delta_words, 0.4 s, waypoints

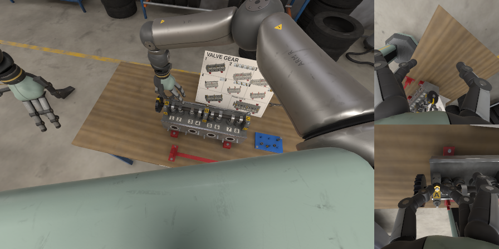R -95 579 438, 1 100 -1, 99 -1 -15, 9, tips 0 -13 145, 23 78 145, 0 13 146, -23 81 144. L -503 465 309, -1 100 0, -29 0 96, 83, tips 0 52 145, 23 -102 130, 0 -49 146, -23 -102 129. Base. Camera 780, 0 90 44, 100 0 0

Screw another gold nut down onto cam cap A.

R left 1 near 2 cw 51 close 9t500505498i500500500m500490496r500501499 L right 0 open 1t500500500i500500500m500500500r500501501 B500500500
